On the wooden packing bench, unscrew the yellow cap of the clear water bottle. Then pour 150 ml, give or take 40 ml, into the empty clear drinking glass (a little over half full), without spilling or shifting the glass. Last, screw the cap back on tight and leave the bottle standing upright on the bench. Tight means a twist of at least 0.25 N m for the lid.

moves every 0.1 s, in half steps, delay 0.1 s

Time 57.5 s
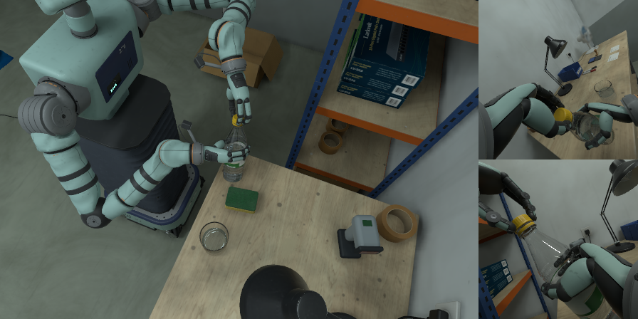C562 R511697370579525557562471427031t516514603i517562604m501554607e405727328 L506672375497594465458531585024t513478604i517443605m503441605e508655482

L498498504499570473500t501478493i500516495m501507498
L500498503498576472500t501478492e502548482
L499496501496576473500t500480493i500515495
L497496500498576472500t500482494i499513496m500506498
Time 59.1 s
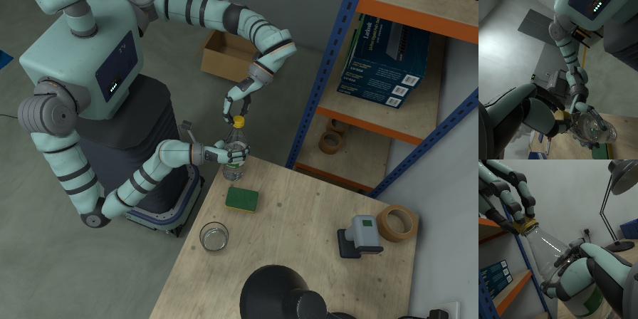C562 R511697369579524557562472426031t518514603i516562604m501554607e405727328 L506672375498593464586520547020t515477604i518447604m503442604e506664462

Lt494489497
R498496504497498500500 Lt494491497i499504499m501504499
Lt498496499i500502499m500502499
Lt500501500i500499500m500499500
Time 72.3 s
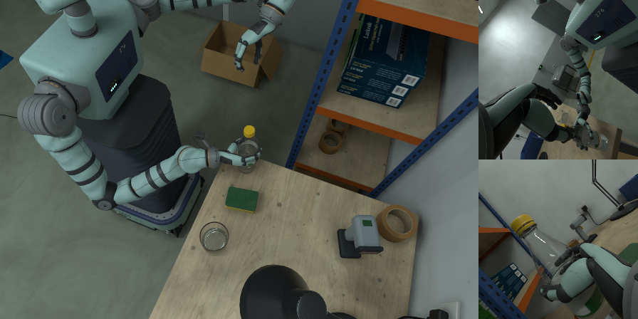C562 R520709377575500566566493425038t516510603i516565604m500557608e406736345 L513659410495595469574524563047t512491605i518431606m504431605e507658492

Rt499498500i500503501m500503499
Rt497491501i501510502m501512498
Rt496484501i502518501m503523497
Rt496481499i502521499m503523498
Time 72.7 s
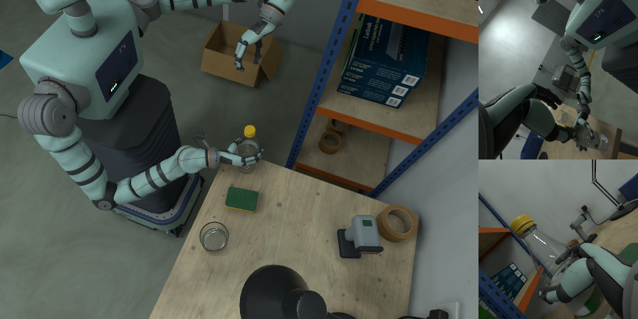C562 R520709377575500566566493425052t515505604i516573605m500564606e406736345 L514659410495595469574524563047t512491605i518431606m504431605e507658492

R497496500t497479495i502525493m503522499
Rt499484493i502526487m501518497
Rt500487493i501523485m501516495
Rt500494496i500511491
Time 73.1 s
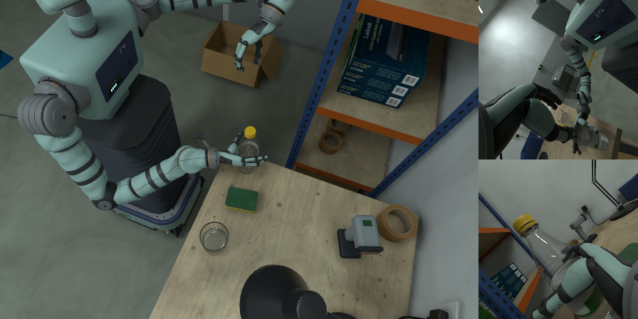C562 R520709377575500566566493425081t512481599i519604597m503592604e406736345 L514659410495595469574524563047t512491605i518431606m504431605e507658492

Rt501499499i499496501
Rt500502501i499489507
Ri499490506
hold
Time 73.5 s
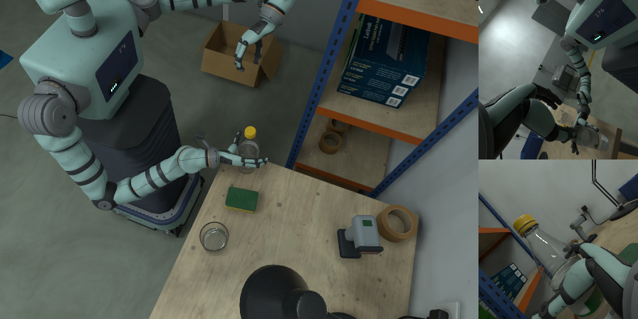C562 R520709377575500566565493425081t513479598i518603596m504599600e406736345 L514659410495595469574524563047t512491605i518431606m504431605e507658492

hold
Ri500499501
hold
hold
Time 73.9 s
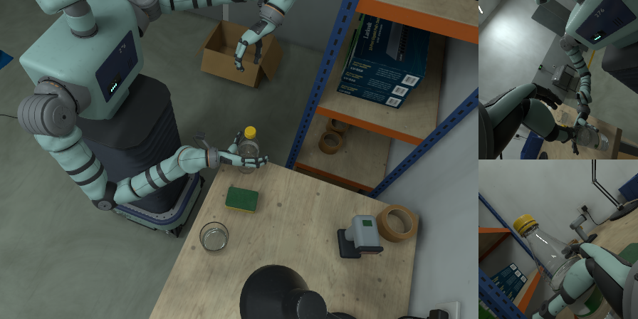C562 R520709377575500566565493425081t512480598i518599598m504599600e406736345 L514659410495595469574524563047t512491605i518431606m504431605e507658492

hold
hold
R496496498
hold
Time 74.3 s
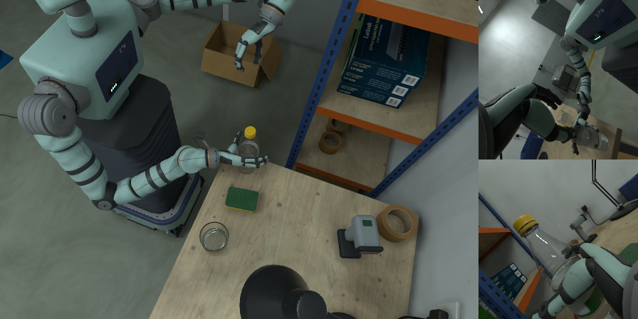C562 R520709377575500566565493425081t512480598i518599599m504599600e406736345 L514659410495595469574524563047t512491605i518431606m504431605e507658492

hold
hold
R497498500
hold
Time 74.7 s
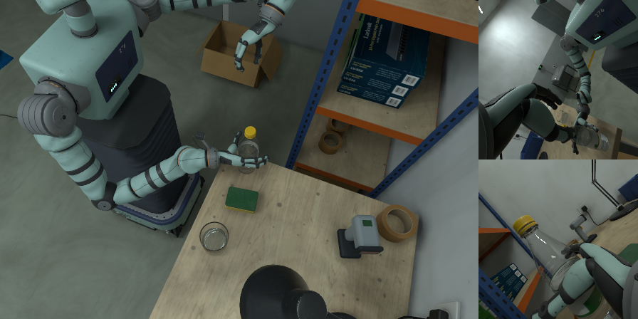C562 R520709376575500566565493425081t512480598i518599599m504599600e405736344 L514659410495595469574524563047t512491605i518431606m504431605e507658492

hold
hold
R496496498
R485494487
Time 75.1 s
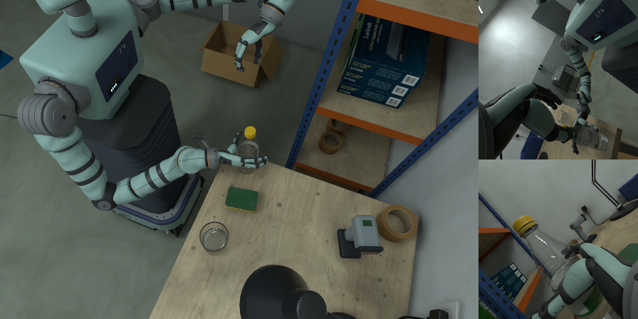C562 R520709376575500566565493425081t512480598i518599599m504599600e405736344 L514659410495595469574524563047t512491605i518431606m504431605e507658492

R470492474
R460490466
R454486463
R450476459
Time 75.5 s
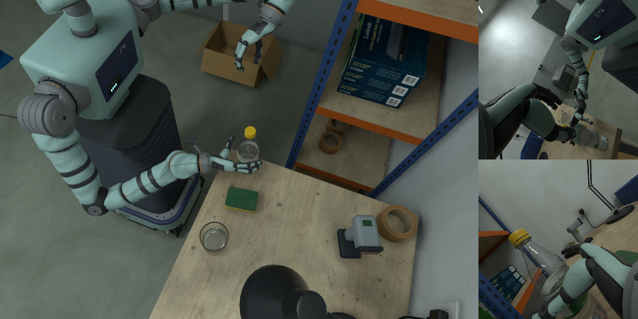C562 R513708370576500566565493425081t512480598i518599599m504599600e400735340 L514659410495595469574524563047t512491605i518431606m504431605e507658492

R450464456e462476445
R453450459e468468440
R456440462e473464443
R461444471e479466454
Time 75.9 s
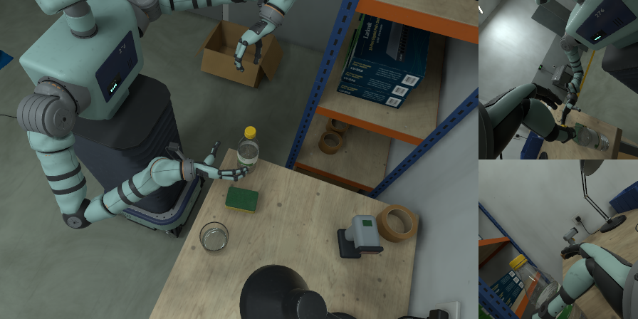C562 R502699361576500566565493425081t512480598i518599599m504599600e391730329 L513659410495595469574524563047t512491605i518431606m504431605e507659492

R471456478e485474467
R485474490e493484481
R496490498
hold
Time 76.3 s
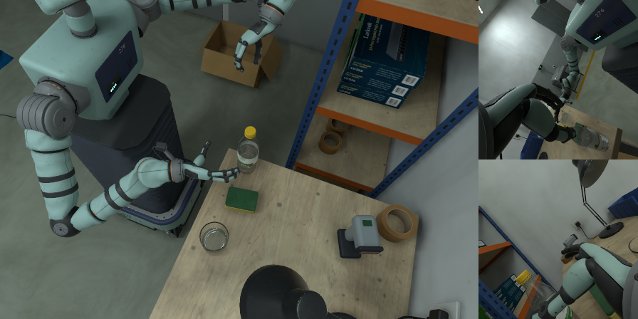C562 R497692357575500566565493425081t512480598i518599599m504599600e387724321 L513659410495595469574524563047t512491605i518431606m504431605e507658492

hold
hold
hold
R497496500
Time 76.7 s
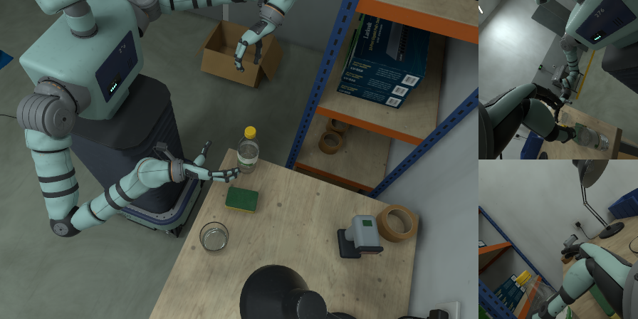C562 R498692357575500566565493425081t512480598i518599599m504599600e387724321 L514659410495595469574524563047t512491605i518431606m504431605e507658492

R496496498
hold
hold
hold
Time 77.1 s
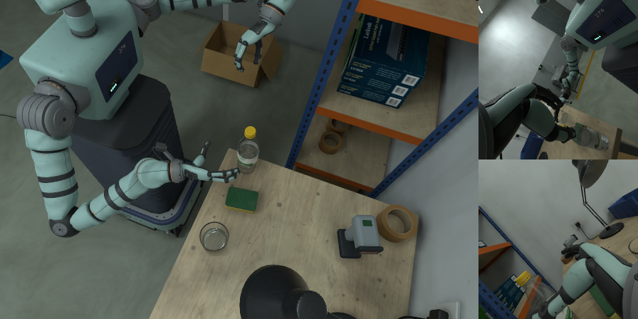C562 R497692357575500566565493425081t512480598i518599599m504599600e387724320 L513659410495595469574524563047t512491605i518431606m504431605e507658492

hold
hold
hold
hold
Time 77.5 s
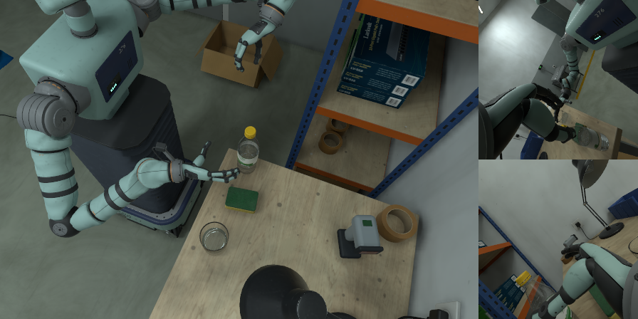C562 R497692357575500566565493425081t512480598i518599599m504599600e387724320 L513659410495595469574524563047t512491605i518431606m504431605e507658492

hold
hold
hold
hold
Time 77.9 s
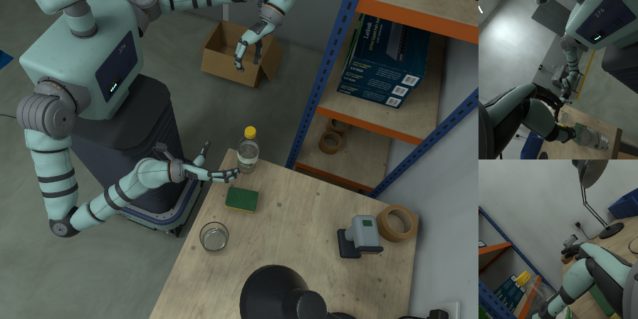C562 R497692357575500566565493425081t512480598i518599599m504599600e387724320 L513659410495595469574524563047t512491605i518431606m504431605e507658492

hold
hold
hold
hold
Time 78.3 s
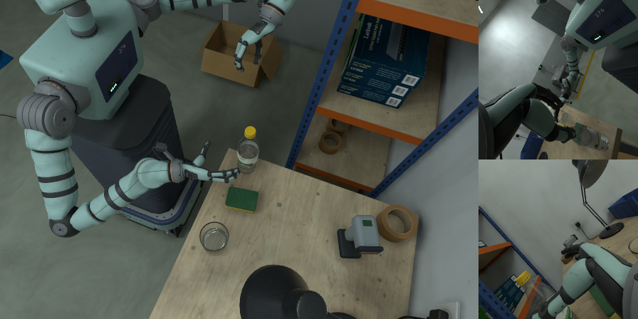C562 R497692357575500566565493425081t512480598i518599599m504599600e387724321 L513659410495595469574524563047t512491605i518431606m504431605e507658492

done
